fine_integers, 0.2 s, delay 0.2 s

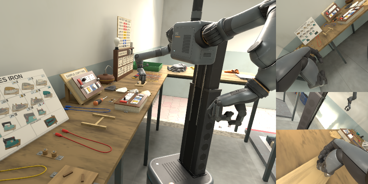R 136 -564 31, 0 0 -100, 11 99 0, 12, tips 17 30 123, 24 58 124, 6 59 125, -13 40 64. L 348 607 201, 0 -1 -100, -77 64 0, 11, tips 17 -27 108, 26 -66 109, 6 -44 75, -13 -40 67. Base. Camera 817 999 463, -36 -88 -30, -93 36 6
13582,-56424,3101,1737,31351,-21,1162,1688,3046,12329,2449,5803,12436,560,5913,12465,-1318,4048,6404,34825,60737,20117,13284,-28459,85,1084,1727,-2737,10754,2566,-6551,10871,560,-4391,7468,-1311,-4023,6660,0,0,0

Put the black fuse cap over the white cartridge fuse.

13988,-56279,8635,1467,31354,-44,0,1893,4533,11897,2349,4909,12162,560,5113,12165,-1322,4050,5953,34824,60753,20113,13285,-28459,87,1087,1723,-2744,10753,2559,-6556,10867,560,-4392,7478,-1312,-4022,6669,3,-1,-5
